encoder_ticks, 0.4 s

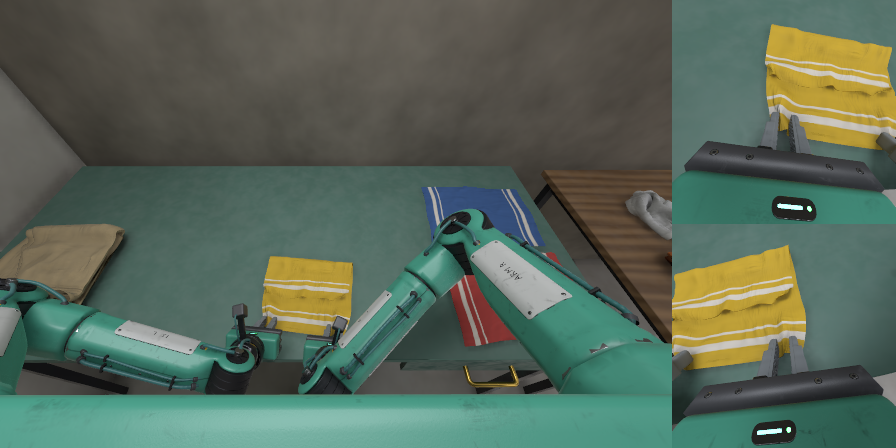R joints 65 2 -129 117 17 -106 138, 357 5 817, 71 -7 -70, -10 -100 0, 16. L joints 51 47 -118 131 -16 -81 106, 379 172 817, 71 -8 -70, -11 -99 0, 16. Torso joints 717. Base. Head 0 50. Camera 129 1 1505, 64 0 -77, 0 -100 0
2785,2071,578,3381,2236,845,3623,16,2631,2582,711,3535,1868,1124,3255,16,717,0,0,2048,2047,2617

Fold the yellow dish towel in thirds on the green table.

2784,2072,577,3379,2235,846,3623,4,2630,2584,711,3534,1870,1130,3256,5,717,0,0,2048,2047,2618
